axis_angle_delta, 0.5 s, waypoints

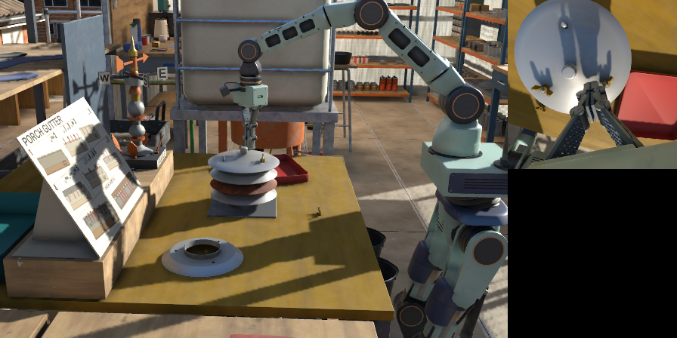R 627 -60 1062, 1 0 -100, 63 -78 0, 0. Base. Camera 556 1664 1548, 3 -95 -31, -100 -4 1

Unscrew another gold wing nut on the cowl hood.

position: 1.4 -4.5 0.1; rotation: -0.26 0.30 -0.92 0.9; gripper: 0.1
base: 0.0 0.0 0.0
